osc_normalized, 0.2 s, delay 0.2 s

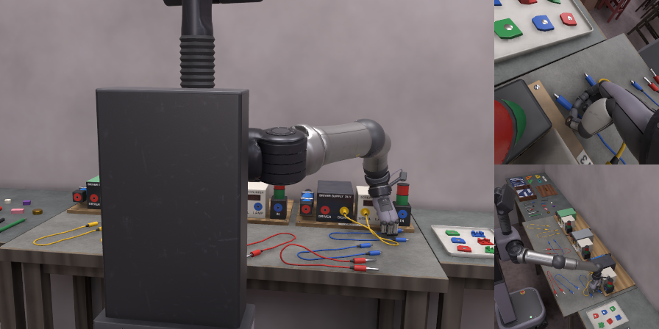R 544 -443 2, 43 -8 -90, -88 -25 -40, 0, tips 14 31 90, 16 44 90, 5 37 59, -8 35 52. Base. Camera -902 -233 469, 97 14 -19, 14 -99 1

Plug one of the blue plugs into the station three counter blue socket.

[0.000, -0.003, 0.010, -0.004, 0.002, -0.001, 1.00, 0.000, 0.000, 0.000, 0.000, 0.000, 0.000, 0.000, 0.000, 0.000, 0.000, 0.000, 0.000, 0.000, 0.000, 0.000]
